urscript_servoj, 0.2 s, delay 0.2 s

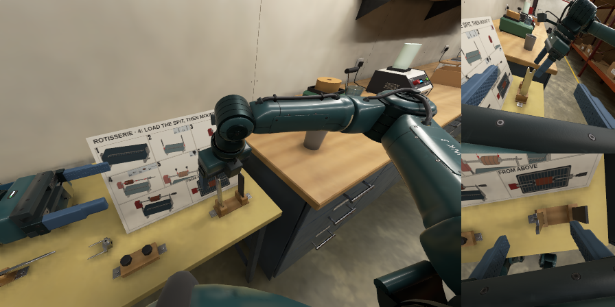R joints 95 35 -88 119 79 -85 -114, 424 -74 181, 29 9 -95, 33 -94 1, 87. L joints 6 37 11 125 -67 69 -39, 383 164 266, 26 -96 -7, -96 -26 10, 110. Torso joints 388. Base. Head -15 38. Camera 113 -22 509, 76 -20 -62, -25 -97 0
servoj([1.6609, 0.6051, -1.5439, 2.0806, 1.3870, -1.4852, -1.9908]) # right
rq_move(53) # right
servoj([0.1011, 0.6385, 0.2002, 2.1846, -1.1746, 1.2119, -0.6839]) # left
rq_move(0) # left
set_torso([0.388])
set_base([0.000, 0.000, 0.0000])
set_head([-0.2544, 0.6667])

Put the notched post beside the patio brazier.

servoj([1.6603, 0.6053, -1.5445, 2.0814, 1.3867, -1.4847, -1.9906]) # right
rq_move(138) # right
